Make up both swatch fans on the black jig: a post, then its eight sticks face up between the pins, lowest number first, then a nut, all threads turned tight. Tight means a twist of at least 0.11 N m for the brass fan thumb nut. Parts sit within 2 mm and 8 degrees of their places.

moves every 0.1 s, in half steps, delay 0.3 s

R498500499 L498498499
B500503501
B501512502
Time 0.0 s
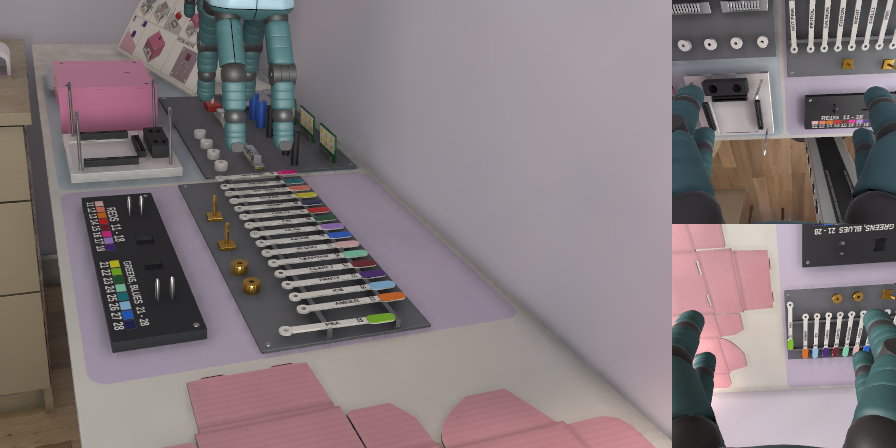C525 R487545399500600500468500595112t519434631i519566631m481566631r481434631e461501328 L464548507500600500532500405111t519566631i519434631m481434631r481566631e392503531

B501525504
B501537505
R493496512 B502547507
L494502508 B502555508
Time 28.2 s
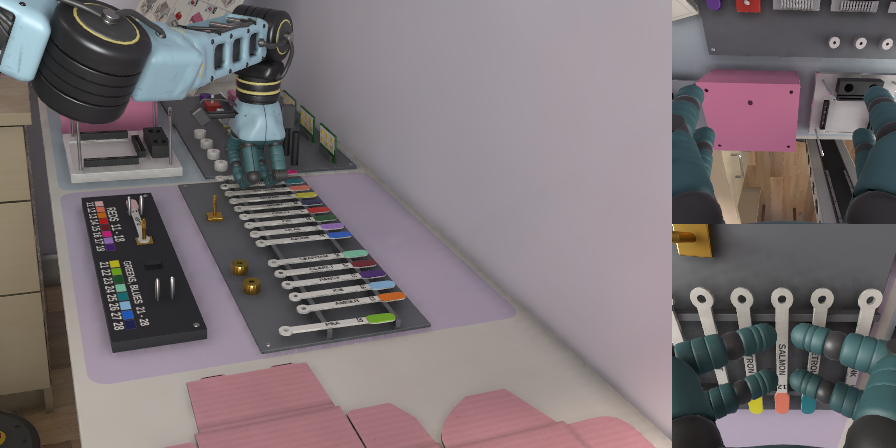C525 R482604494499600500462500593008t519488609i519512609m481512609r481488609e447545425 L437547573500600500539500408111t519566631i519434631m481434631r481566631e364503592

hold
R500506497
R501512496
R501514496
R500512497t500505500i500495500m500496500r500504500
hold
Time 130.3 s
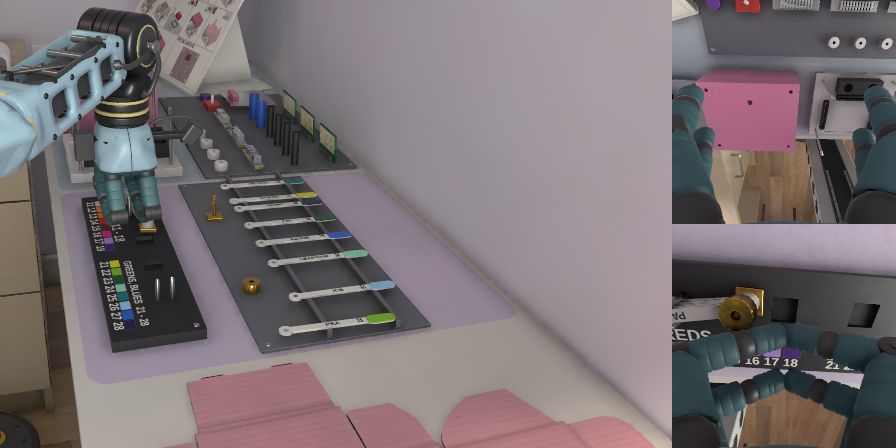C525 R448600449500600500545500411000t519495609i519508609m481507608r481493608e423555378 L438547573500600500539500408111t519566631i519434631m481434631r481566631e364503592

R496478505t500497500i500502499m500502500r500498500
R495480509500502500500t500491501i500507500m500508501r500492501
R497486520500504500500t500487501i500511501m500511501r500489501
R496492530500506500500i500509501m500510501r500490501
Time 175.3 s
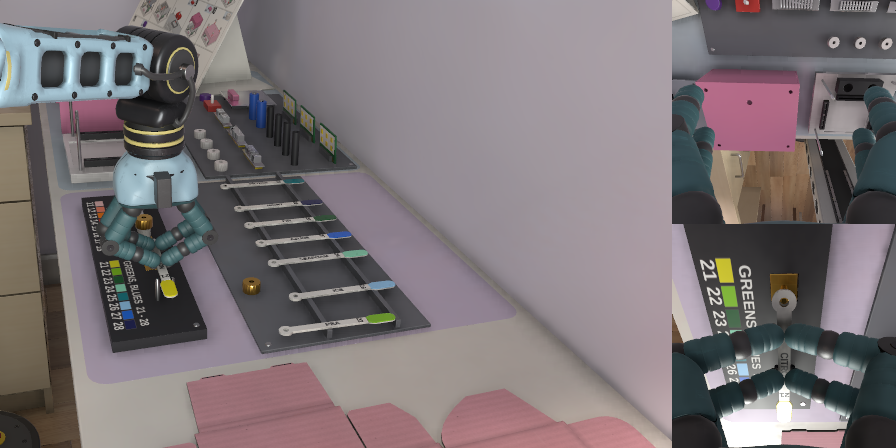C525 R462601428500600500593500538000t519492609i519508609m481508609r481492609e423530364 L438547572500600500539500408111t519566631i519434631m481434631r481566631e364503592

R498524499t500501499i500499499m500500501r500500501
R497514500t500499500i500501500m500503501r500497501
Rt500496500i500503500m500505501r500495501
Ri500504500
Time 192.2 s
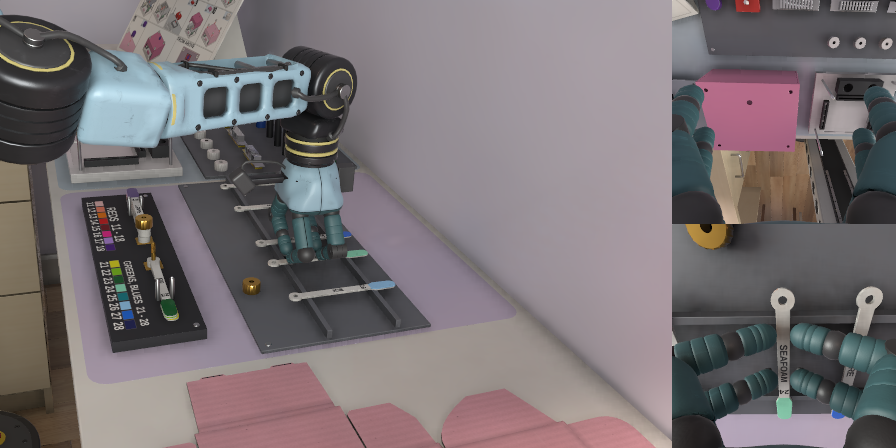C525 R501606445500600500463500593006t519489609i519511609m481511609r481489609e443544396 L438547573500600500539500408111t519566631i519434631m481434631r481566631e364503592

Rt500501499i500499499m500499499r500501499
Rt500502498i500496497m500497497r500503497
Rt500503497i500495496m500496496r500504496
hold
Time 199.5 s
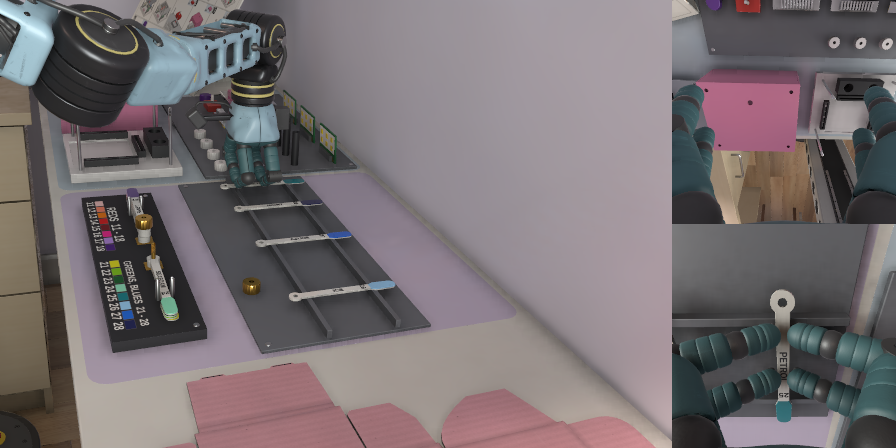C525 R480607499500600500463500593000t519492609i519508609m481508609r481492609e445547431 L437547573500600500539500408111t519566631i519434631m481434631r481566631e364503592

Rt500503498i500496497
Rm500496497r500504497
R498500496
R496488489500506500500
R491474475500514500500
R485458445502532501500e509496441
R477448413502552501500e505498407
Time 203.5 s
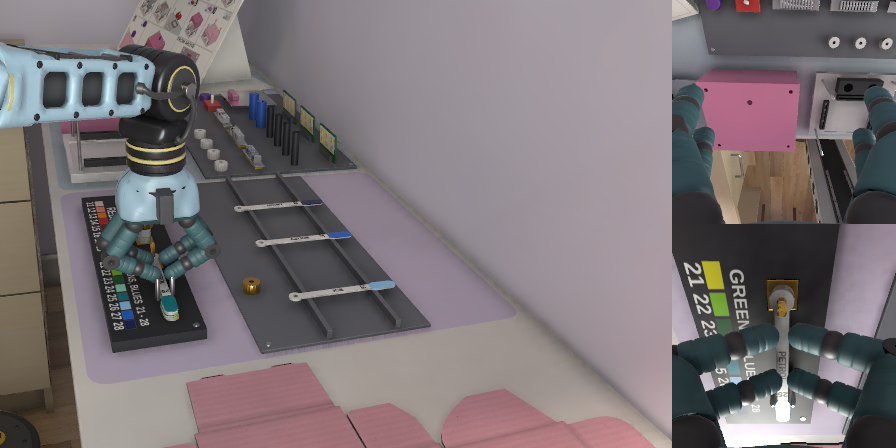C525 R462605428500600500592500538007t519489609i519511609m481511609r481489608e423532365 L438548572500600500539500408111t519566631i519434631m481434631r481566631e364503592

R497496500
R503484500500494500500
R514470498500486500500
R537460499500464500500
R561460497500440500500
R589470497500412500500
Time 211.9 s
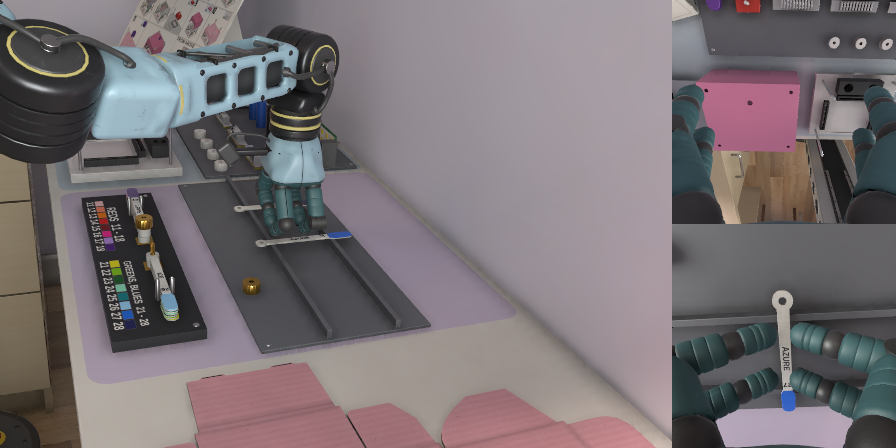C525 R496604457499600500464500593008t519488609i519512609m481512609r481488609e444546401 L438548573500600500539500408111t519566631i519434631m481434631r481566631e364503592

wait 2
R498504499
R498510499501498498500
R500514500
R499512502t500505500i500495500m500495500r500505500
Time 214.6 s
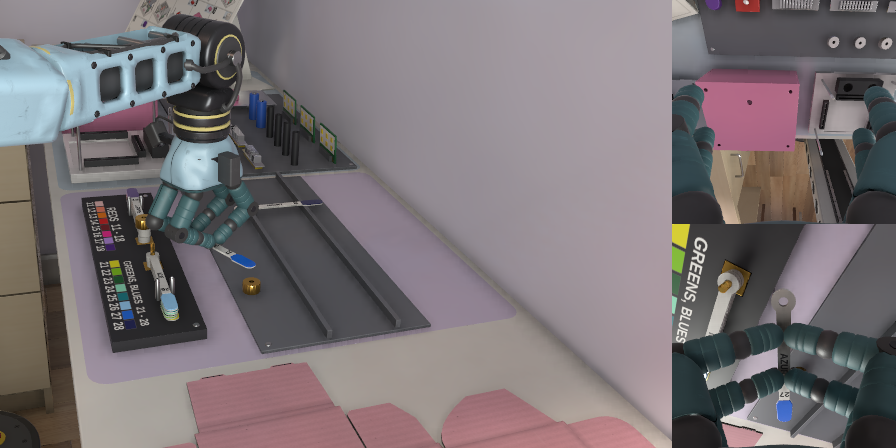C525 R469598434501600500576499565000t519492609i519508609m481508609r481492609e427537370 L438547572500600500539500408111t519566631i519434631m481434631r481566631e364503592

hold
hold
hold
hold
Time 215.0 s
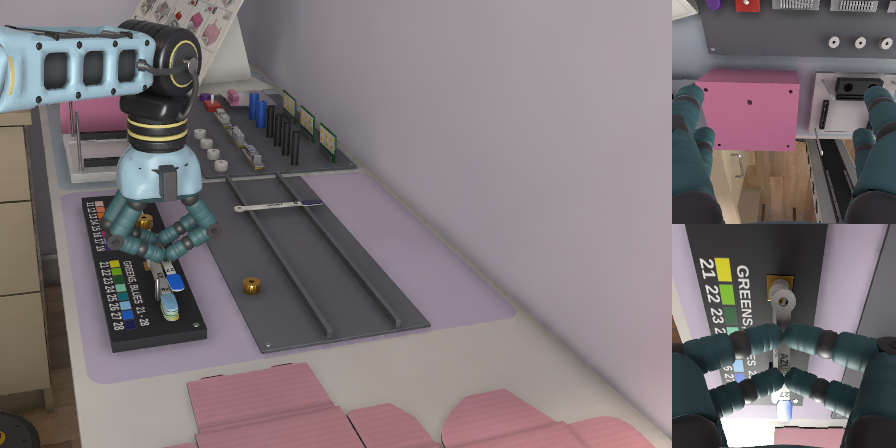C525 R462599428500600500592500538000t519492609i519508609m481508609r481492609e423531364 L438547572499600500539500408111t519566631i519434631m481434631r481566631e364503592

hold
R497500498500502500500
R497502498
R497504498
R498504499
R498508499
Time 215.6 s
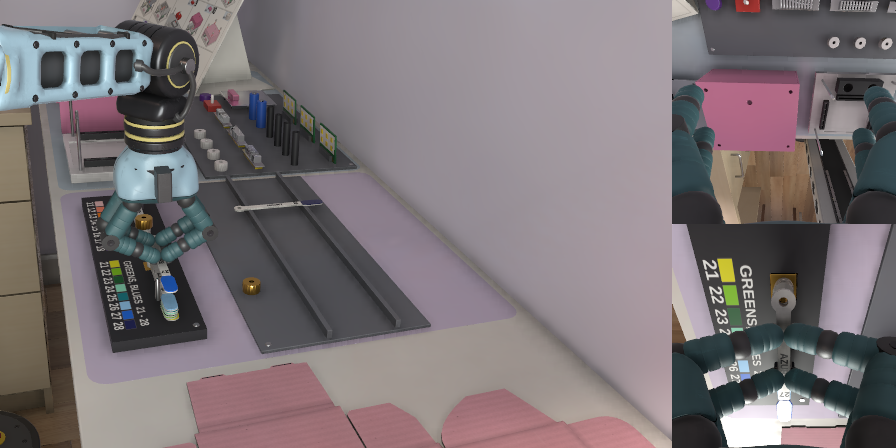C525 R462599428500600500593500537000t519492609i519508609m481508609r481492609e422530364 L438547572500600500539500408111t519566631i519434631m481434631r481566631e364503592

R498512499
R498518499
R497522500t500502499i500497498m500496497r500504497
R497518500t500501500i500499499m500499499r500501499
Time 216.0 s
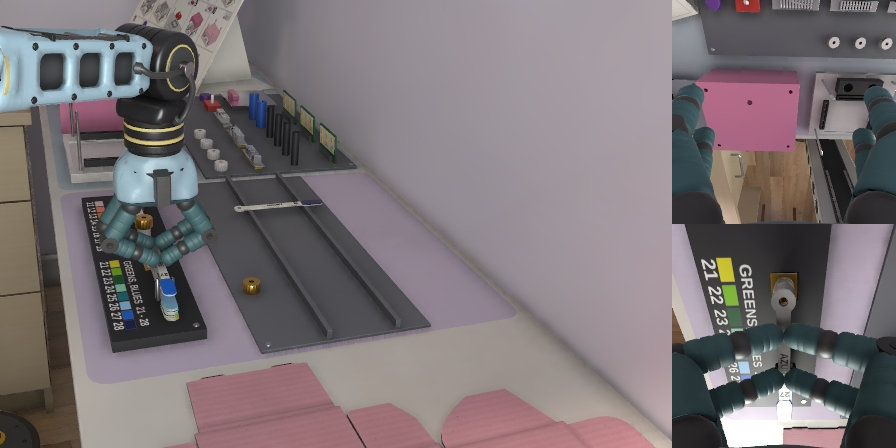C525 R462600428500600500593500537000t519492609i519508609m481508609r481492609e422531364 L438547572500600500539500408111t519566631i519434631m481434631r481566631e364503592

R497512500t500499500i500501500m500501500r500499500
R498506499t500496500i500503500m500503500r500496500
Ri500504500m500504500
hold
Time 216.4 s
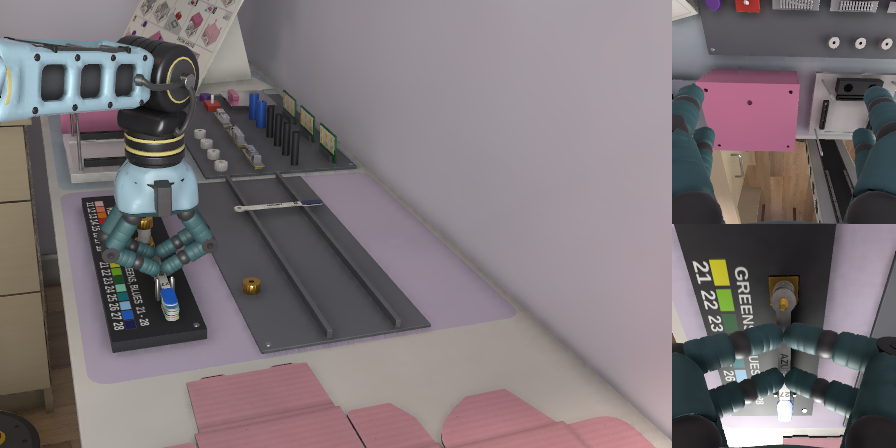C525 R462603428500600500593500537000t519492609i519508609m481508609r481492609e422532364 L438547572500600500539500408111t519566631i519434631m481434631r481566631e364503592

hold
Rr500499500
hold
R499496502
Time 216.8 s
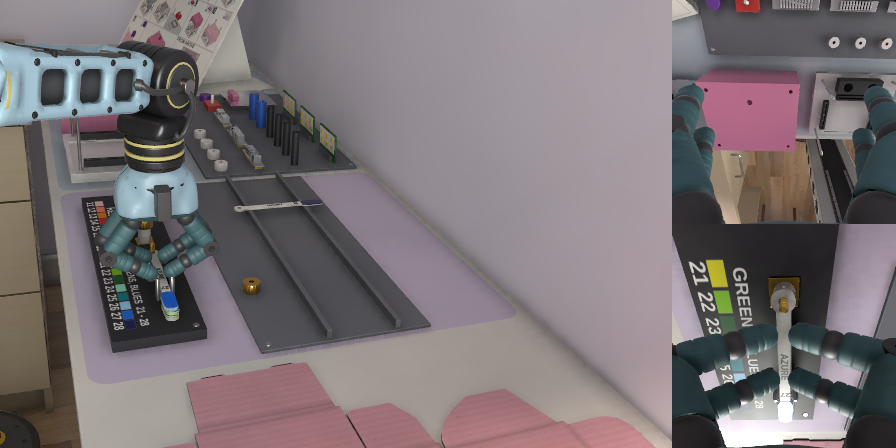C525 R462604428500600500593500537008t519488609i519512609m481512609r481488609e422532364 L438547572500600500539500408111t519566631i519434631m481434631r481566631e364503592

R501482508500492500500
R507468521500482500500
R520464546500460500500
R536470574500438500500e547554557
R549480605500412500500
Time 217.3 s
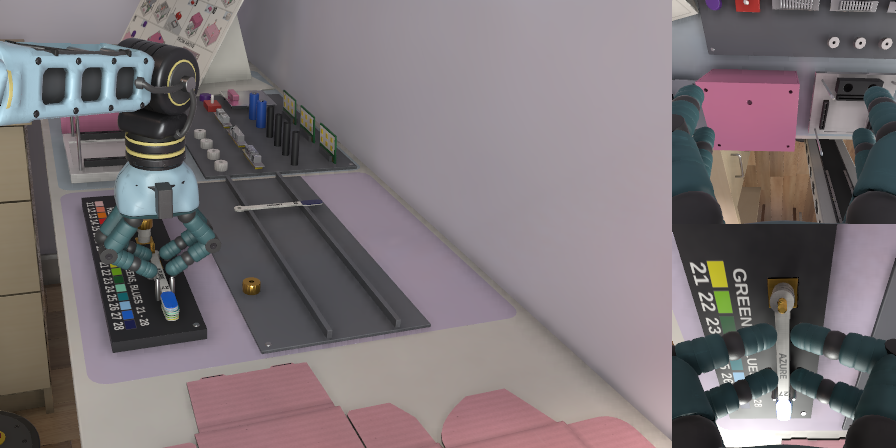C525 R462602429500600500592500540008t519488609i519512609m481512609r481488609e423533365 L438547572500600500539500408111t519566631i519434631m481434631r481566631e364503592

R561488630500392500500
R567494647501376498500
R571496655501368498500
R569496654501368498500
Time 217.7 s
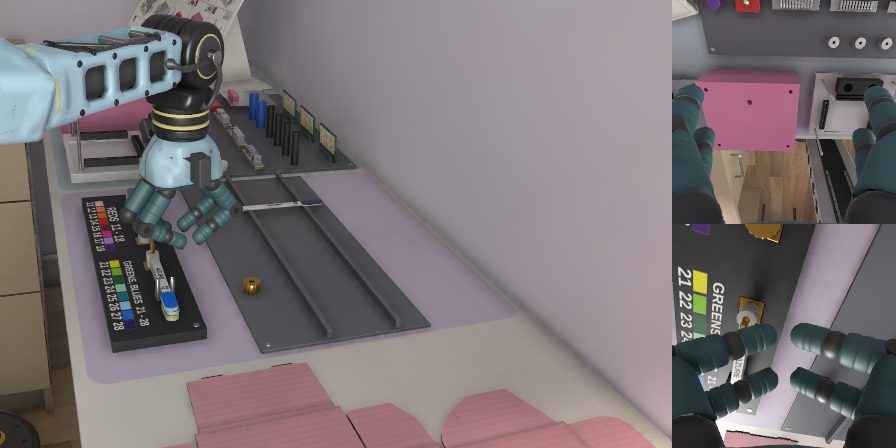C525 R469598443499600500568501573008t519488609i519512609m481512609r481488609e431542376 L438547572500600500539500408111t519566631i519434631m481434631r481566631e364503592

R567500647500374497500
R556512629500390497500
R548524604501410496500
R531534570502438497500
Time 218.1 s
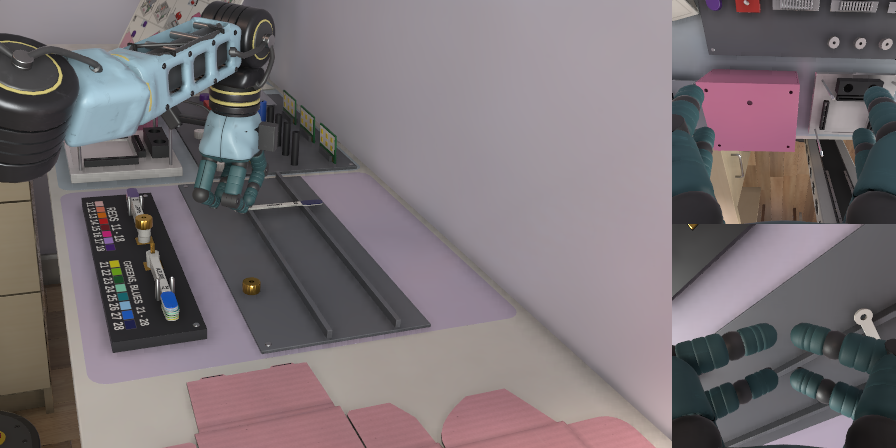C525 R480598467498600500505500600008t519488609i519512609m481512609r481488609e443548400 L438548573500600500539500408111t519566631i519434631m481434631r481566631e364502592

R519534540502462497500
R508526516
hold
R500506500
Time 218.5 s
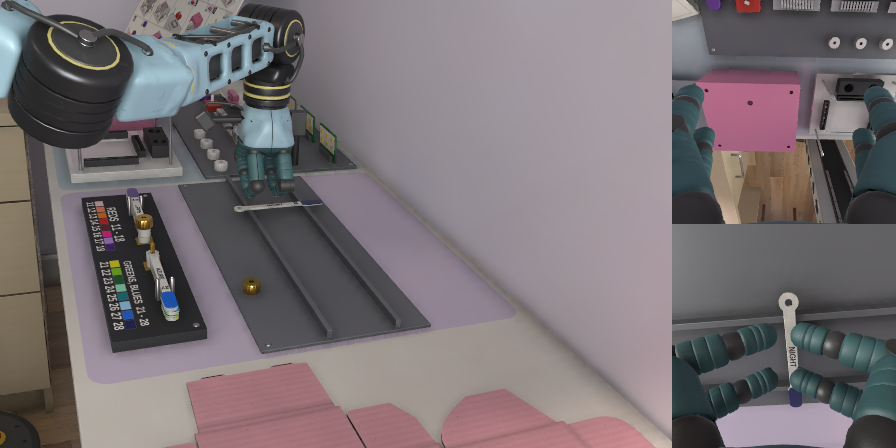C525 R486602481499600500465500594008t519488609i519512609m481512609r481488609e446547415 L438548573500600500539500408111t519566631i519434631m481434631r481566631e364502592

hold
hold
hold
R498506499
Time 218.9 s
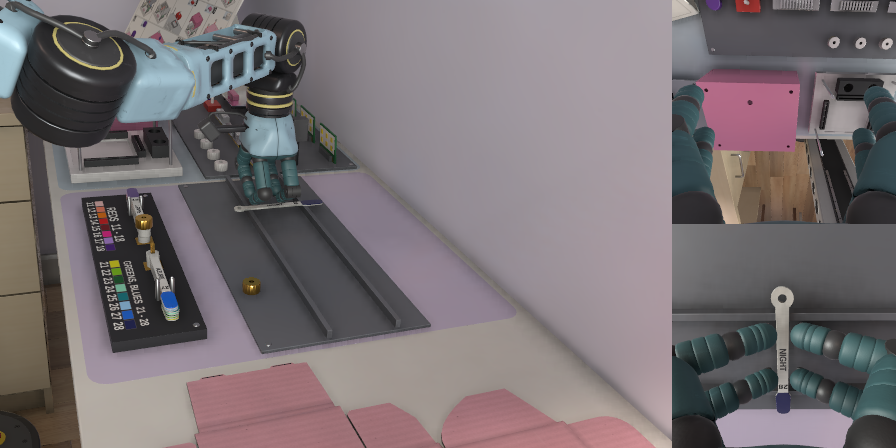C525 R487604481500600500462500593008t519488609i519512609m481512609r481488609e446547416 L438548573500600500539500408111t519566631i519434631m481434631r481566631e364503592

R500512497500502500500
R500514497
R500512497t500505500i500495500m500495500r500505500
R498508499
Rt500505500i500495500m500495500r500505500
Rt500501500i500499500m500495500r500505500
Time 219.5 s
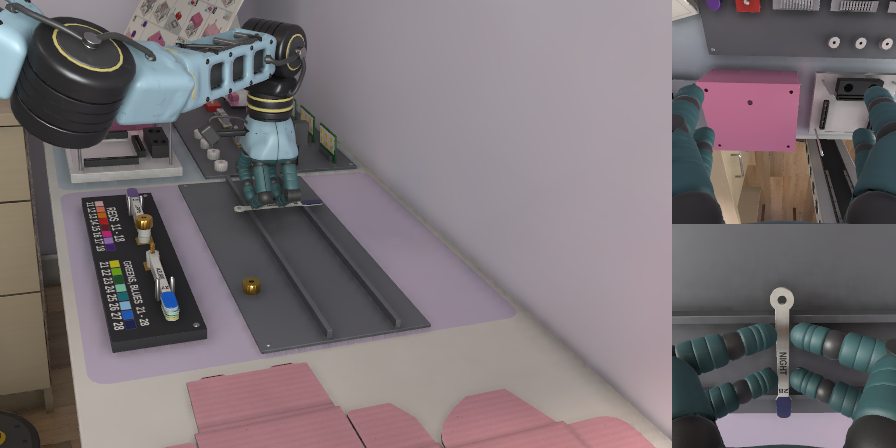C525 R487606481500600500463500593008t519488609i519512609m481512609r481488609e446548416 L438548573500600500539500408111t519566631i519434631m481434631r481566631e364503592

Rt500501498i500498498m500498498r500502498
Rt500503497i500496496m500496496r500504496
hold
hold
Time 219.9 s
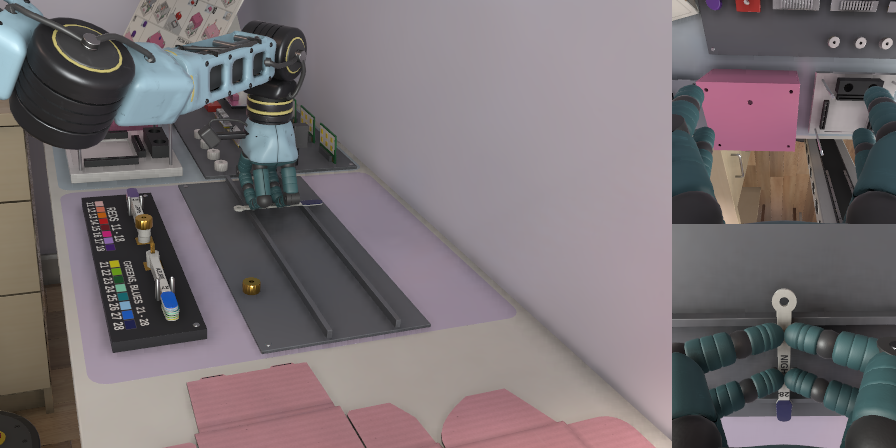C525 R487607481500600500463500593000t519492609i519508609m481508609r481492609e446548417 L437547573500600500539500408111t519566631i519434631m481434631r481566631e364503592

R498500496
R496490492500504500500
R491478483500512500500
R478458457500536500500
R461446423500564500500
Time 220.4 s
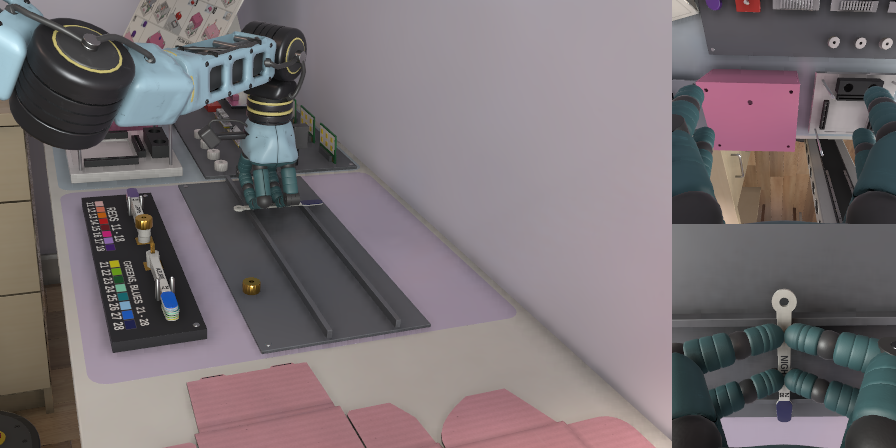C525 R487607481500600500463500593000t519492608i519508609m481508609r481492609e446548416 L438548573500600500539500408111t519566631i519434631m481434631r481566631e364503592

R444446387500596500500e473494379
R429454357500620500500
R420468337499636502500
R414482328500644503500
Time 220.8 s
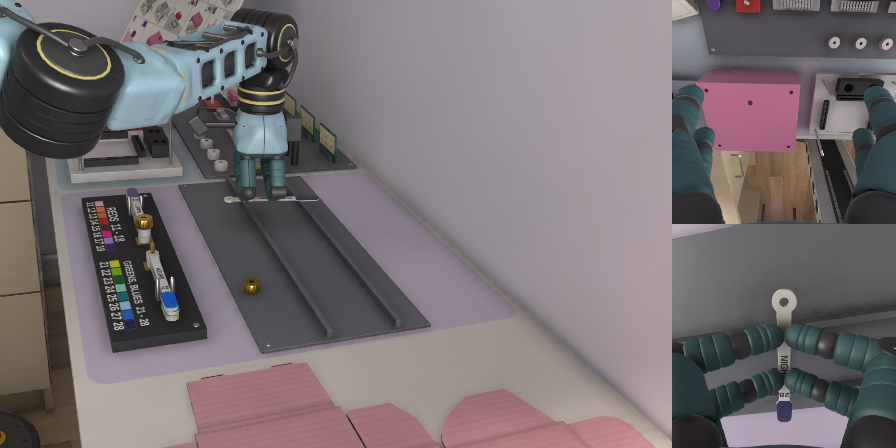C525 R481599469501600501499499600000t519492608i519508609m481508609r481492609e444548405 L438548573500600500539500408111t519566631i519434631m481434631r481566631e364503592

R416494332500642503500
R422502347499632502500
R437510376499606502500
R452516409498578503500
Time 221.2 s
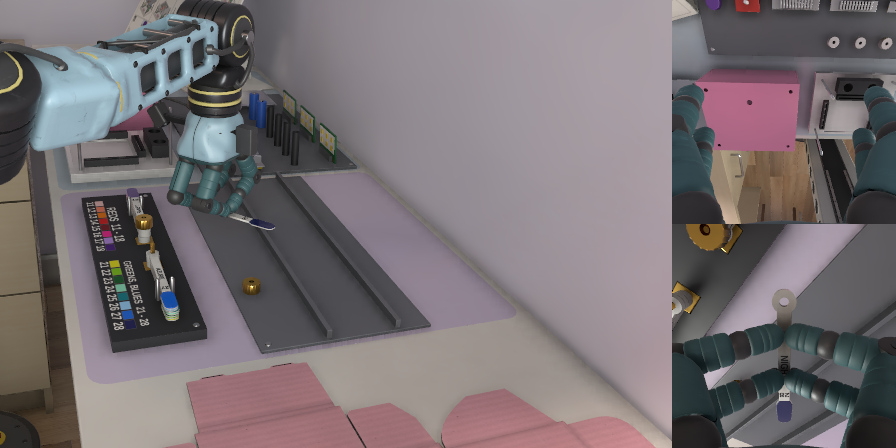C525 R471596446501600501560499580000t519492608i519508609m481508609r481492609e433543379 L438547572500600500539500408111t519566631i519434631m481434631r481566631e364503592

R469514445498548503500
R484510472499526502500
hold
hold
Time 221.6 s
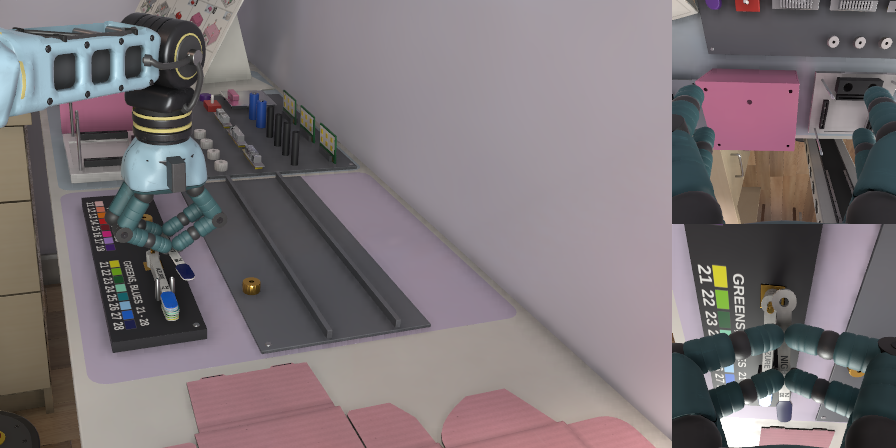C525 R463598430501600500591499542000t519492608i519508609m481508609r481492609e423532365 L437547572500600500539500408111t519566631i519434631m481434631r481566631e364503592

hold
hold
R498500499500498500500
R497502498
R497504498
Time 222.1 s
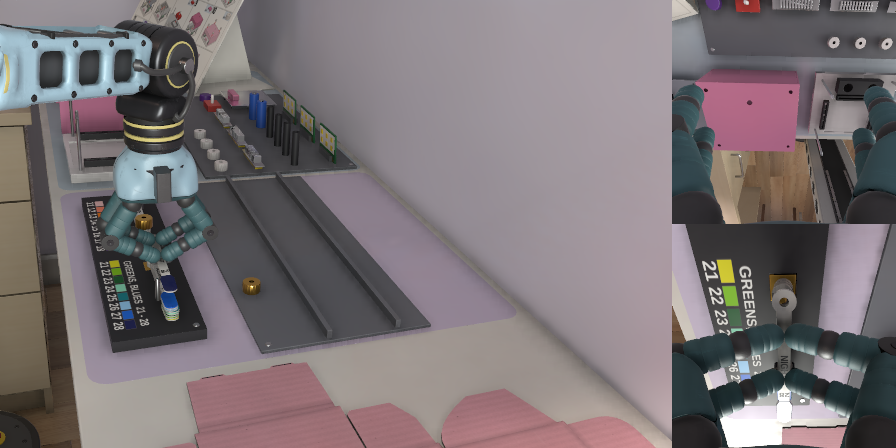C525 R462599428500600500593500537000t519492608i519508609m481508609r481492609e422530364 L438547572500600500539500408111t519566631i519434631m481434631r481566631e364503592

R497504498500498500500
R498506499
R498510499
R500516500
R497518500t500502499i500497498m500497498r500503498
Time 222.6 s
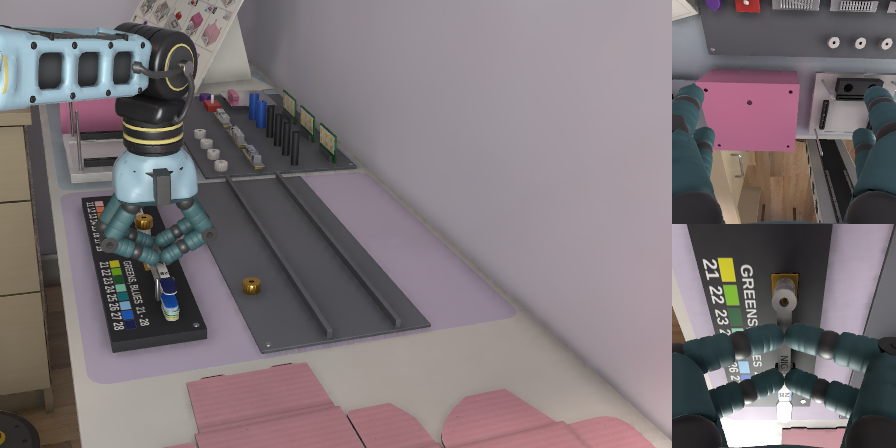C525 R462600428500600500592500538000t519492608i519508609m481508609r481492609e422530364 L438547572500600500539500408111t519566631i519434631m481434631r481566631e364503592

R497516500t500501499i500499499m500499499r500501499
Rt500499500i500501500m500501500r500499500
Rt500496500i500504500m500503500r500496500
Rm500504500
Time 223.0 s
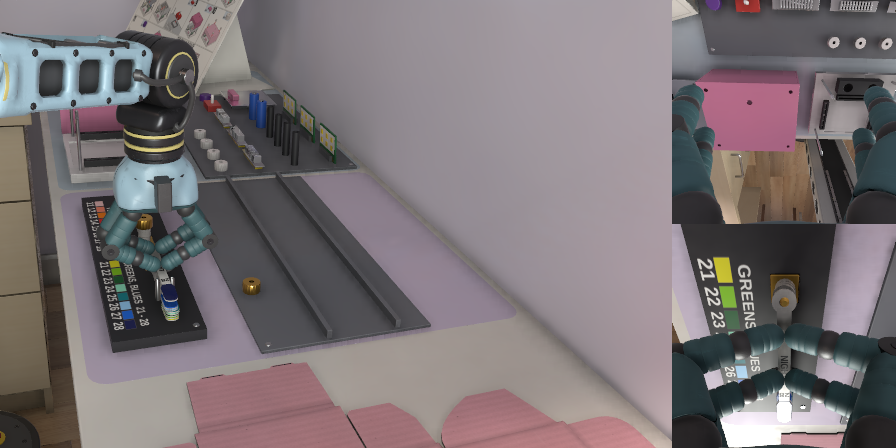C525 R462602428500600500592500538000t519492609i519508609m481508609r481492609e422532364 L438547572500600500539500408111t519566631i519434631m481434631r481566631e364503592

Ri500502500m500503500
Ri500501500
hold
hold
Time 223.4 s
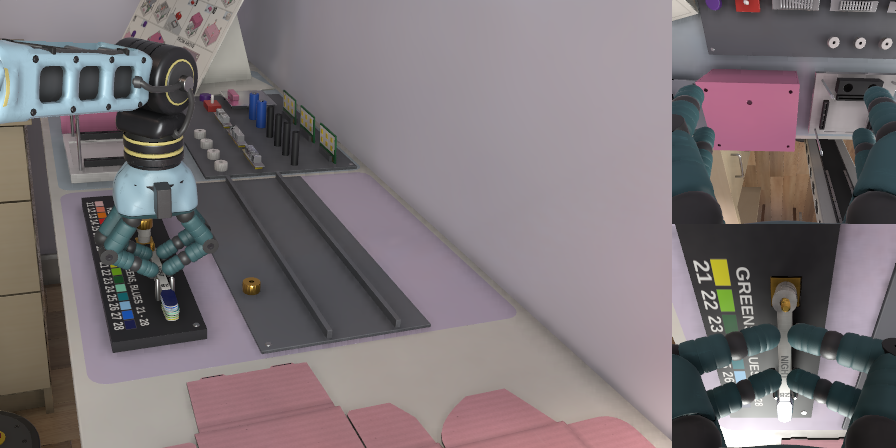C525 R462603428500600500592500538006t519489609i519511609m481511609r481489609e422532364 L438547572500600500539500408111t519566631i519434631m481434631r481566631e364503592

R506484502500488500500
R514472501500474500500
R530466504500450500500
R543472506500426500500t500494500i500506500m500506500r500494500
R558482507500402500500
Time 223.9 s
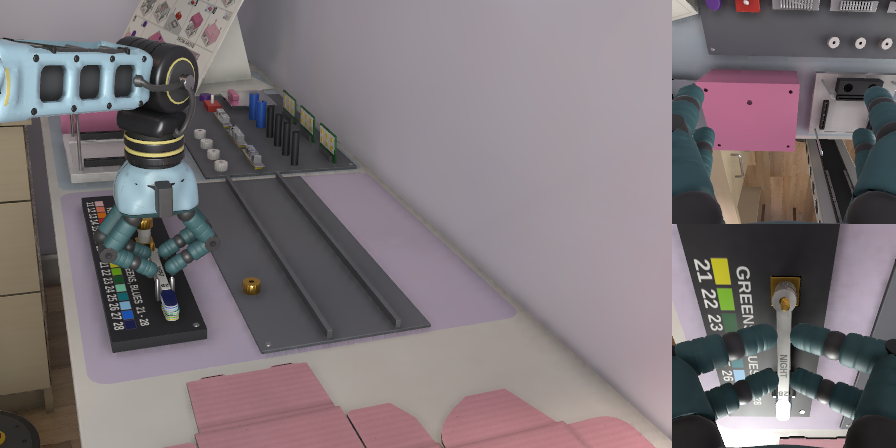C525 R463601428500600500590500543007t519488609i519512609m481512609r481488609e422532364 L438547572500600500539500408111t519566631i519434631m481434631r481566631e364503592

R567492509500384500500
R575496508500370500500
R578498511498364499500
R578498511500364497500
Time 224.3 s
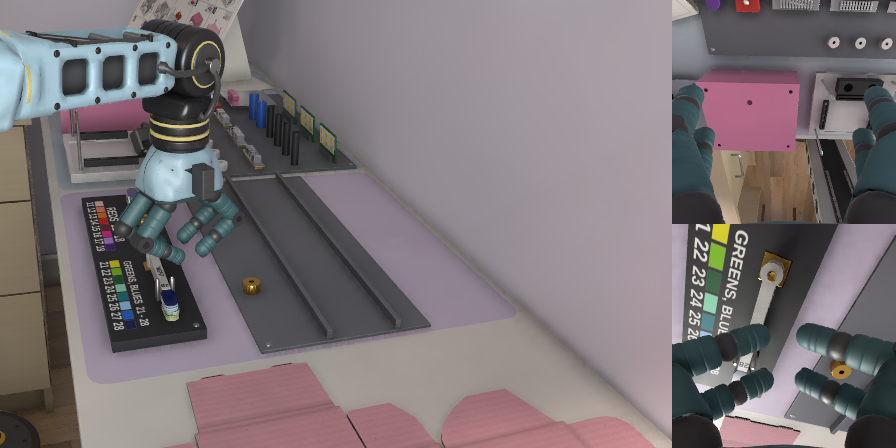C525 R471598429500600500562500579018t519483609i519517609m481517609r481483609e426535368 L438547572500600500539500408111t519566631i519434631m481434631r481566631e364503592

R574502510500370497500
R565512508498384499500
R555524508498402499500e530512539
R539534505498428499500
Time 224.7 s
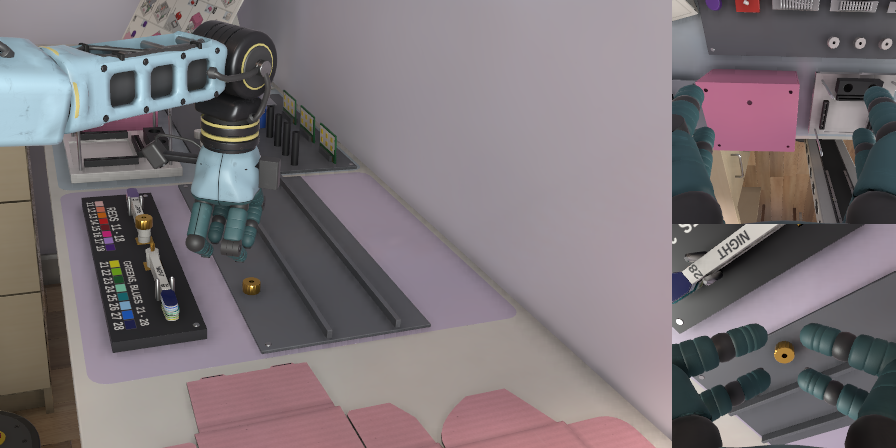C525 R483598431499600500494500600019t519482609i519518609m481518609r481482609e431540375 L438547572500600500539500408111t519566631i519434631m481434631r481566631e364503592

R525534504501454498500
R512526501501474498500
hold
hold
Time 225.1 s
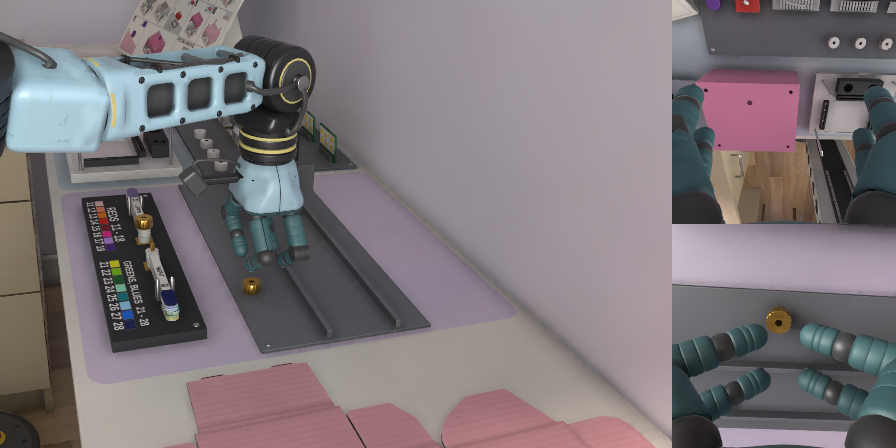C525 R491603432499600500451500587019t519482609i519518609m481518609r481482609e435542380 L438548573500600500539500408111t519566631i519434631m481434631r481566631e364503592

hold
hold
hold
R497504500
